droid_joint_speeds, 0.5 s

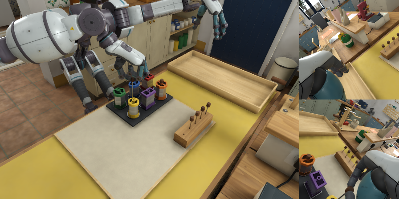R joints 142 56 -81 116 90 -71 27, 697 -142 208, 3 2 -100, 81 59 3, 2, tips 24 40 133, 28 70 136, 9 56 79. L joints 149 67 -76 114 86 -91 44, 674 323 295, 0 0 -100, -100 4 0, 119, tips 21 14 152, 30 -130 154, 6 -130 154. Torso joints 268. Camera 1202 -523 651, -56 52 -64, 66 75 4

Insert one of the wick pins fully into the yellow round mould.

[-0.03, 0.03, 0.00, 0.04, -0.07, 0.07, 0.02, 1.00, 0.000, 0.000, 0.000, 0.000, 0.000, 0.000, 0.000, 0.000, 0.000, 0.00, 0.00, 0.00, 0.00, 0.00, 0.00, 0.00, 0.00, 0.000, 0.000, 0.000, 0.000, 0.000, 0.000, 0.000, 0.000, 0.000, 0.000]
